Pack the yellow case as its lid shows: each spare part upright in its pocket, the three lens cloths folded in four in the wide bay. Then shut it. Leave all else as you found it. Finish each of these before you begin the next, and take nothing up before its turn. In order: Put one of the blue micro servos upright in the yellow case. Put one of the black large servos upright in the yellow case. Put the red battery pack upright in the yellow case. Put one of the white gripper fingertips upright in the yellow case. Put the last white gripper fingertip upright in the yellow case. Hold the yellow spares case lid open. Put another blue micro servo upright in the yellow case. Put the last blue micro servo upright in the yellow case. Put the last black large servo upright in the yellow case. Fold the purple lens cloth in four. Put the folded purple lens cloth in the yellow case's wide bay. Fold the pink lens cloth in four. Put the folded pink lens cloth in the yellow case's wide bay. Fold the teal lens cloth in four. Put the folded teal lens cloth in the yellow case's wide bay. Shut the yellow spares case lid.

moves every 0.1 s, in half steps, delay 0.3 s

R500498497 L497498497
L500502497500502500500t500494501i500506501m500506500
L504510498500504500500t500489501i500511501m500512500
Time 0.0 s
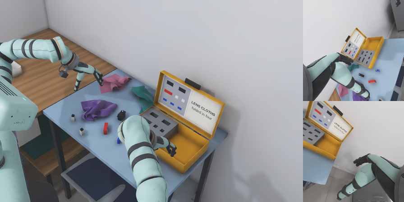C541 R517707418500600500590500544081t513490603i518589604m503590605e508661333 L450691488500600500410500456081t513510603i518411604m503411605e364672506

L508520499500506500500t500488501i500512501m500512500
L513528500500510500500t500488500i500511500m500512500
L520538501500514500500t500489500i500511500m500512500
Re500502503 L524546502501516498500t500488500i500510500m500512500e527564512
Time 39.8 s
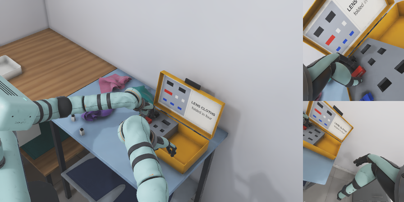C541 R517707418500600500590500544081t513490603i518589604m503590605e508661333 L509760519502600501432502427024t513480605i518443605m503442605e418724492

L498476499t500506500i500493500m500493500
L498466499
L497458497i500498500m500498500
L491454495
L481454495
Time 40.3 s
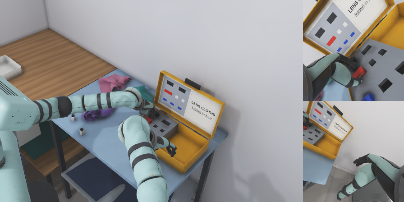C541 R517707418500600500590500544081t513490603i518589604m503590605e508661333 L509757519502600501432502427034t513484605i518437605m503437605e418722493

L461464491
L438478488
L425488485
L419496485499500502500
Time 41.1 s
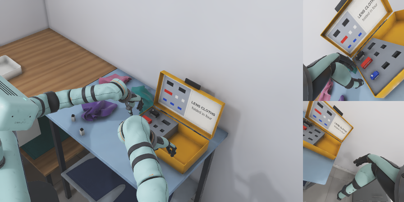C541 R517707418500600500590500544081t513490603i518589604m503590605e508661333 L488747515503600502432503427037t513485605i518436605m503436605e398724500

L417500484
L416500483
L416500483
L416500483
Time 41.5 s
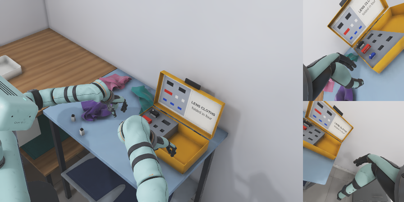C541 R517707418500600500590500544081t513490603i518589604m503590605e508661333 L472747512502600501432502427037t513485605i518436605m503436605e381723502

L416500483499498504500
L417500484
L417502484e421484479
L422506485499500502500e423494471
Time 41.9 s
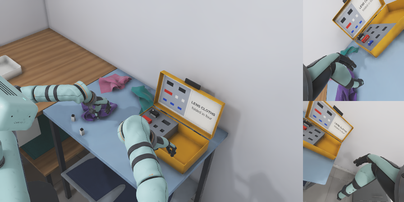C541 R517707418500600500590500544081t513490603i518589604m503590605e508661333 L453747508502600501432502427037t513485605i518436605m503436605e362719501

L442516489
L462528492
L481536495
L494538498
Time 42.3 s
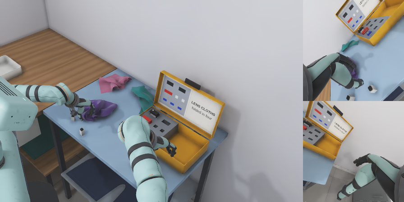C541 R516707418500600500590500544081t513490603i518589604m503590605e508661333 L436750505501600500432501427037t513485605i518436605m503436605e345717496

L498530499
L500520497
L500508497
hold
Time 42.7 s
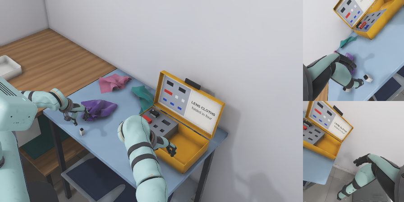C541 R517707418500600500590500544081t513490603i518589604m503590605e508661333 L433758505500600500432500427037t513485605i518436605m503436605e343722492

hold
hold
Lt500503501i500496501m500504498
Lt500510501i498488501m501517489
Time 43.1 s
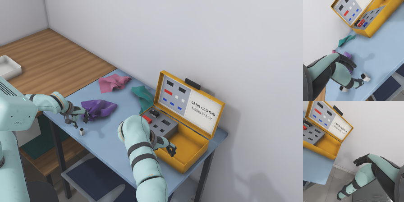C541 R517707418500600500590500544081t513490603i518589604m503590605e508661333 L433759505500600500432500427037t513485605i518436605m503436605e343723491

Lt500519500i496481500m501523476
Lt500521498i495480498m501521465
Lt500516497m501511470
Lm501504486
Li500497499m501501494
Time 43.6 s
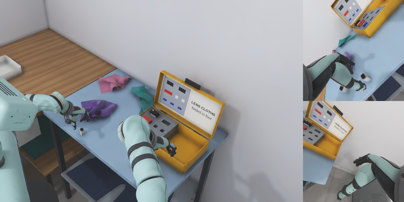C541 R517707418500600500590500544081t513490603i518589604m503590605e508661333 L433759505500600500432500427052t512503605i514416606m504460580e343723491

Lm500500497
hold
hold
hold
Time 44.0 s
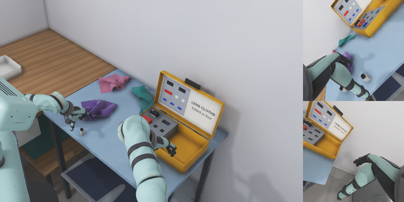C541 R517707418500600500590500544081t513490603i518589604m503590605e508661333 L433759505500600500432500427061t512511603i513411604m505463563e343723491

L498502499t500492502i500503501
L498508499500498500500t500486502i500508502
L498516499t500484501i499511501
L498520499500498500500t500488500i500512500
L498520499t500490500i500511500
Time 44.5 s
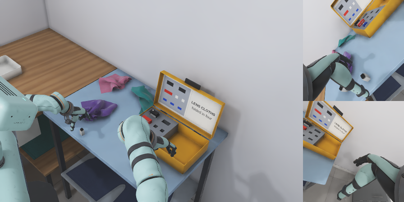C541 R517707418500600500590500544081t513490603i518589604m503590605e508661333 L433761505500600500432500426053t512504604i513414605m505463563e343723491

L500520497500496500500i500512500
L500522497t500493500i500511500
L500520497500498500500t500496500i500505500
L498516499500498500500i500503500
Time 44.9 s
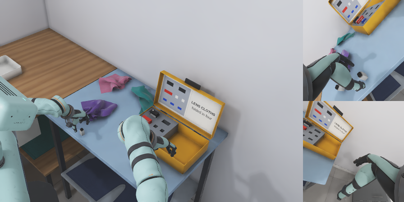C541 R517707418500600500590500544081t513490603i518589604m503590605e508661333 L433766505500600500434500425031t513490605i513430605m505463563e343727489

L500510500t500501500i500501500
L498504499t501496499i501507499m500500499
Lt500498500i500501500m501500500
L500496497t500495499i500505499m500500499
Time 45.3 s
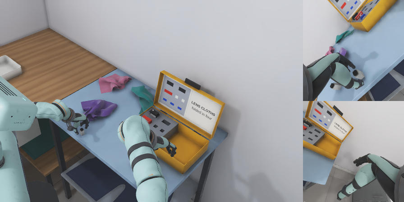C541 R517707418500600500590500544081t513490603i518589604m503590605e508661333 L433770505500600500435500424024t512487605i513436605m505463563e343729487

Lt500500501i499498500m500500501
Lt500498500i500502500
Lt500496500i500503500
L498496499t500494500
Li500504500
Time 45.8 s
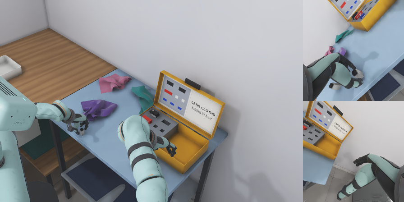C541 R517707418500600500590500544081t513490603i518589604m503590605e508661333 L434771505500600500435500424020t513484605i513439605m505464563e343729487

Lt500496500i500503500
Lt500495500i500503501
Li500504500
Lt500495500i500504500
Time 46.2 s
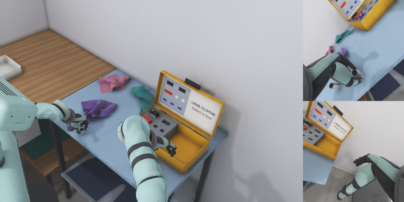C541 R517707418500600500590500544081t513490603i518589604m503590605e508661333 L433770505500600500435500424011t513478605i513444605m505464563e343729487

Lt500495500i500506500m500500499
Lt500497500i500501500
Lt500495498i501506498
Lt501489496i502511496m500500497
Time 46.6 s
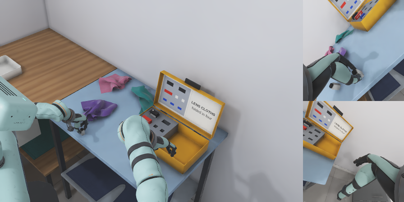C541 R517707418500600500590500544081t513490603i518589604m503590605e508661333 L433770505500600500435500424005t513473605i513447606m505464562e343729487

Lt502484494i503516494
Lm500500497
Li502516494m500500497
Lt501485495
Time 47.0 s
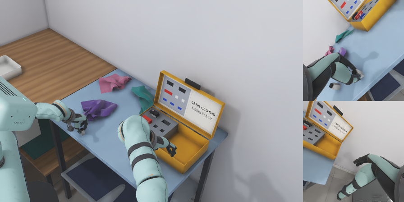C541 R517707418500600500590500544081t513490603i518589604m503590605e508661333 L433770505500600500435500424003t513472604i514448605m505463560e343729487

Lm500500497
L500494497
L500486497
L500478497m500500498
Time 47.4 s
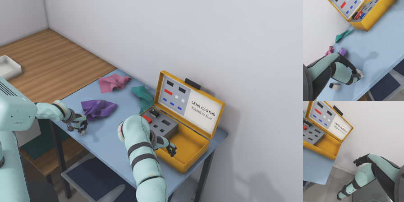C541 R517707418500600500590500544081t513490603i518589604m503590605e508661333 L433770505500600500435500424003t513472604i513449605m505463557e343729487

L500466497
L498454499
L498442499m500499498
L500434497
